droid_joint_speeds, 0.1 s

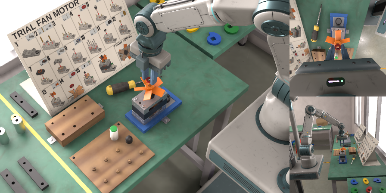R joints -85 23 -62 118 26 53 92, 403 231 183, 0 1 -100, -99 -12 0, 21. Torso joints 495. Base. Camera -168 802 1117, 45 -43 -78, -69 -72 0

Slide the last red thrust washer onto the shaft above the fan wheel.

[0.04, 0.03, 0.04, 0.04, 0.05, -0.06, -0.05, 1.00, 0.000, 0.000, 0.000, 0.00]
